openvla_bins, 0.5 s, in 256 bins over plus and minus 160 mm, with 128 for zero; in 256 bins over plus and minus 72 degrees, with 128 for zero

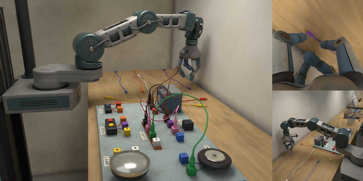R 274 -87 1271, -3 91 41, -21 -40 89, 8, tips 0 -50 157, 22 0 157, 0 -23 109, -22 0 158. Base. Camera 1247, 1 -95 -32

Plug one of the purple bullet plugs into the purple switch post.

127 141 132 128 125 127 16 128 128 128 128 128 128 128 128 128 128 128 128 128 128 128
